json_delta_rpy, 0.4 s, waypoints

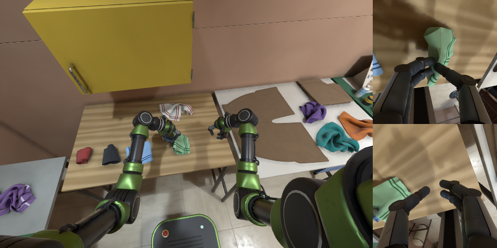R 548 -247 884, 13 16 -98, -41 -89 -20, 19, tips 0 -18 145, 12 17 146, -12 18 147. L 561 -10 877, 0 -26 -96, 1 -96 26, 0, tips 0 6 142, 12 -7 145, -12 -7 144. Base. Head -9 54. Camera 106 -12 1654, 57 -9 -82, -15 -99 0

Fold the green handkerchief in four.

{"right": {"position": {"x": 0.0, "y": 0.1, "z": 0.0}, "thumb": {"thumb_x": 0.0, "thumb_y": -0.4, "thumb_z": 0.7}, "index": {"index_x": 0.0, "index_y": -0.4, "index_z": -0.1}, "middle": {"middle_x": 0.0, "middle_y": 0.3, "middle_z": 0.1}}, "left": {"position": {"x": -1.8, "y": 32.6, "z": -24.2}, "rotation": {"roll": -5.9, "pitch": -0.1, "yaw": 0.0}, "thumb": {"thumb_x": 0.0, "thumb_y": -4.7, "thumb_z": -2.0}, "index": {"index_x": 0.0, "index_y": 4.1, "index_z": -1.7}, "middle": {"middle_x": 0.0, "middle_y": 4.8, "middle_z": -2.0}}, "base": {"forward": 0.0, "left": -0.1, "turn_left": 0.0}, "head": {"pan": 0.0, "tilt": -0.1}}
